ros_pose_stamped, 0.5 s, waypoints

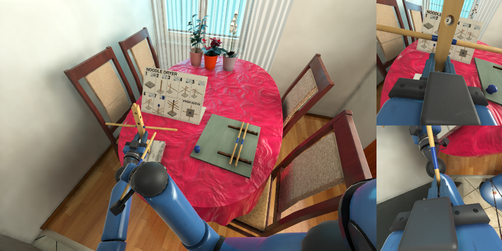R 433 88 251, 53 34 -78, -39 -72 -57, 8. L 710 52 166, 93 -36 0, -36 -93 0, 23. Base. Head -14 45. Camera 109 -21 782, 69 -18 -70, -25 -97 0
right_pose: {position: {x: 0.4326, y: 0.0882, z: 0.2513}, orientation: {x: -0.902, y: 0.279, z: -0.213, w: 0.253}}
right_gripper: {position: 0.0079}
left_pose: {position: {x: 0.7097, y: 0.0524, z: 0.1664}, orientation: {x: 0.696, y: -0.130, z: 0.695, w: 0.130}}
left_gripper: {position: 0.0232}
base: {forward: 0.0000, left: 0.0000, turn_left: 0.000}
head: {pan: -0.250, tilt: 0.780}

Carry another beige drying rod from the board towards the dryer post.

right_pose: {position: {x: 0.4672, y: 0.1397, z: 0.2586}, orientation: {x: -0.924, y: 0.221, z: -0.222, w: 0.219}}
right_gripper: {position: 0.0000}
left_pose: {position: {x: 0.7100, y: 0.0526, z: 0.1664}, orientation: {x: 0.696, y: -0.130, z: 0.694, w: 0.130}}
left_gripper: {position: 0.0000}
base: {forward: 0.0001, left: 0.0001, turn_left: 0.000}
